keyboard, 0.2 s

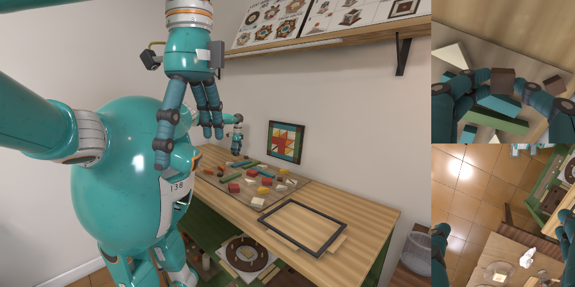R -33 83 292, 0 100 0, 39 0 92, 126, tips 0 -75 146, 12 74 147, -12 74 147. L 145 460 1323, 0 100 0, 55 1 84, 25, tips 0 20 145, 12 -22 146, -12 -22 146. Base. Camera 534, 0 28 96, 100 0 0

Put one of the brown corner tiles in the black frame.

L> d2 s2 x15
